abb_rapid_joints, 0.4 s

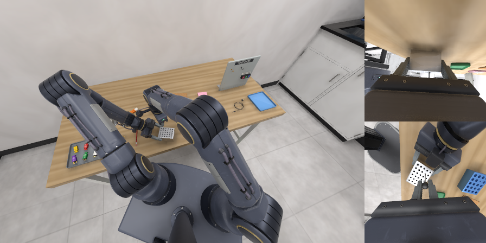R joints -65 67 -18 69 7 62 94, 360 240 140, -1 0 -100, 67 74 0, 15. L joints 47 41 4 115 35 44 -154, 344 251 31, 14 -74 -65, 98 19 0, 75. Torso joints 538. Camera 39 22 738, 52 15 -84, 28 -96 0
T_ROB_R: MoveAbsJ [-65.4,67.2,-18.2,68.7,6.8,62.3,93.6], vmax, fine, tool0;
T_ROB_R: g_MoveTo 14.6;
T_ROB_L: MoveAbsJ [46.5,41.1,3.8,115.3,35.4,43.6,-154.4], vmax, fine, tool0;
T_ROB_L: g_MoveTo 75.0;
Set_torso [538.1];

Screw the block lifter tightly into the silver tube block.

T_ROB_R: MoveAbsJ [-70.3,68.8,-27.4,69.2,16.3,62.8,129.7], vmax, fine, tool0;
T_ROB_R: g_MoveTo 8.7;
T_ROB_L: MoveAbsJ [46.5,41.2,3.9,115.4,35.4,43.4,-154.6], vmax, fine, tool0;
T_ROB_L: g_MoveTo 65.0;
